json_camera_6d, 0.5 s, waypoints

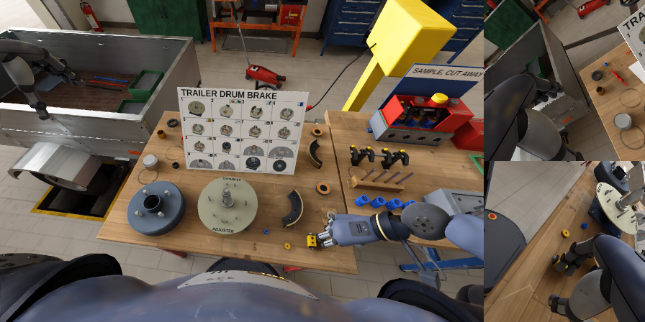R 264 237 518, 0 56 83, -100 -5 3, 34, tips 15 22 124, 24 71 126, 7 71 125, -10 40 66, -21 39 59. L -395 -143 393, 0 56 83, -7 83 -56, 96, tips 15 12 123, 21 -106 124, 4 -106 125, -13 -107 122, -28 -104 102. Base. Head 4 56. Camera 1471, 0 -56 -83
{"right": {"position": [0.264, 0.237, 0.518], "rotation": [-0.060, 0.827, -0.559, -0.998, -0.050, 0.034], "gripper": 0.034, "thumb": [0.015, 0.022, 0.124], "index": [0.024, 0.071, 0.126], "middle": [0.007, 0.071, 0.125], "ring": [-0.010, 0.040, 0.066], "little": [-0.021, 0.039, 0.059]}, "left": {"position": [-0.395, -0.143, 0.393], "rotation": [0.997, 0.060, -0.040, -0.072, 0.827, -0.557], "gripper": 0.096, "thumb": [0.015, 0.012, 0.123], "index": [0.021, -0.106, 0.124], "middle": [0.004, -0.106, 0.125], "ring": [-0.013, -0.107, 0.122], "little": [-0.028, -0.104, 0.102]}, "base": [0.000, 0.000, 0.000], "head": [0.072, 0.978]}

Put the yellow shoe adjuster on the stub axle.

{"right": {"position": [0.260, 0.226, 0.516], "rotation": [-0.068, 0.826, -0.560, -0.998, -0.056, 0.039], "gripper": 0.034, "thumb": [0.015, 0.022, 0.124], "index": [0.024, 0.071, 0.126], "middle": [0.007, 0.071, 0.125], "ring": [-0.010, 0.040, 0.066], "little": [-0.021, 0.039, 0.060]}, "left": {"position": [-0.396, -0.143, 0.393], "rotation": [0.997, 0.060, -0.041, -0.072, 0.828, -0.557], "gripper": 0.096, "thumb": [0.015, 0.012, 0.123], "index": [0.021, -0.106, 0.124], "middle": [0.004, -0.106, 0.125], "ring": [-0.013, -0.107, 0.122], "little": [-0.028, -0.104, 0.102]}, "base": [0.000, 0.000, 0.000], "head": [0.072, 0.978]}
